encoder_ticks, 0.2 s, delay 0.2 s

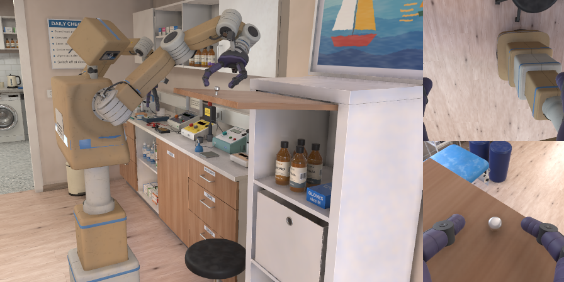R joints 133 -2 99 61 65 98 48, 247 -580 1484, -69 -47 -55, -58 81 3, 59, tips 0 -38 146, 0 37 147. L joints 142 34 -118 106 -84 41 -116, 352 280 1297, 0 0 -100, 0 -100 0, 126, tips 0 75 146, 0 -74 147. Torso joints 676. Camera -287 -1518 1578, 46 85 -24, 88 -48 0
3561,2027,3170,2740,2786,3166,2594,59,0,-38,146,0,37,147,3669,2434,710,3259,1096,2518,730,126,0,75,146,0,-74,147,676

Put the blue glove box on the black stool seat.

3498,1992,3067,2673,2809,3112,2647,112,0,-65,146,0,64,147,3668,2433,709,3258,1097,2518,730,126,0,75,146,0,-74,147,676
